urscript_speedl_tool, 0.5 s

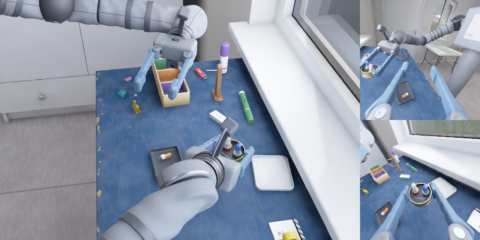R 110 614 595, 40 46 79, 89 3 -46, 56. L -52 531 704, -29 11 -95, -96 -5 29, 62. Camera 713, 0 67 75, 100 0 0

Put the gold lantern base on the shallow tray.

speedl(in_tool([-0.020, 0.099, 0.109, -0.44, -0.05, 0.22]), a=5) # right
rq_move(160) # right
speedl(in_tool([0.000, 0.000, 0.000, 0.00, 0.00, 0.00]), a=5) # left
rq_move(127) # left
